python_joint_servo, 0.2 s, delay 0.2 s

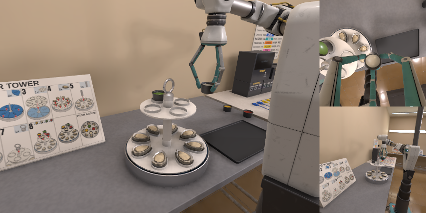R joints 115 63 -92 129 -71 98 36, 325 -199 1077, 0 -1 -100, -85 -53 0, 46, tips 0 -30 199, 26 15 199, -25 14 199. Torso joints 346. Base. Camera 14 366 1253, 65 -66 -38, -71 -71 1
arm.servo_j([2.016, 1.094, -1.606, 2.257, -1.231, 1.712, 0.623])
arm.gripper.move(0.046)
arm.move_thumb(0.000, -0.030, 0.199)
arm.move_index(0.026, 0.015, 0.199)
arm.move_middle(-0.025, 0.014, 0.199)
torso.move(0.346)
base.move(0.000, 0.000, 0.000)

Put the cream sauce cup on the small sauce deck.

arm.servo_j([2.099, 0.759, -1.588, 2.181, -1.101, 1.635, 0.874])
arm.gripper.move(0.031)
arm.move_thumb(0.000, -0.024, 0.197)
arm.move_index(0.019, 0.010, 0.197)
arm.move_middle(-0.019, 0.010, 0.198)
